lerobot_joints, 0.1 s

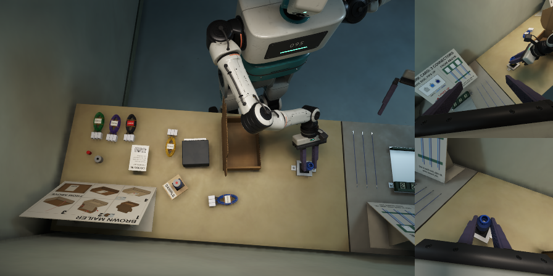R joints 87 -5 -123 90 -142 73 119, 527 56 72, 72 0 -69, 0 -100 0, 37. L joints 47 105 -46 124 -66 37 -37, 461 342 319, 65 -41 -64, -69 -68 -26, 128. Torso joints 398. Base. Camera 601 -433 1256, -25 7 -96, 25 97 1
{"right_j1.pos": 86.8, "right_j2.pos": -5.2, "right_j3.pos": -122.9, "right_j4.pos": 90.5, "right_j5.pos": -142.3, "right_j6.pos": 73.0, "right_j7.pos": 119.2, "right_grip.pos": 29, "left_j1.pos": 47.5, "left_j2.pos": 105.5, "left_j3.pos": -45.9, "left_j4.pos": 123.7, "left_j5.pos": -66.5, "left_j6.pos": 37.4, "left_j7.pos": -37.4, "left_grip.pos": 100, "t1.pos": 398.3, "forward.pos": 0.0, "left.pos": 0.0, "turn_left.pos": 0.0}

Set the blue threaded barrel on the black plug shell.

{"right_j1.pos": 85.9, "right_j2.pos": -5.4, "right_j3.pos": -123.4, "right_j4.pos": 89.6, "right_j5.pos": -143.0, "right_j6.pos": 72.6, "right_j7.pos": 119.4, "right_grip.pos": 21, "left_j1.pos": 47.5, "left_j2.pos": 105.5, "left_j3.pos": -45.9, "left_j4.pos": 123.7, "left_j5.pos": -66.4, "left_j6.pos": 37.3, "left_j7.pos": -37.4, "left_grip.pos": 100, "t1.pos": 398.3, "forward.pos": 0.1, "left.pos": -0.1, "turn_left.pos": 0.0}
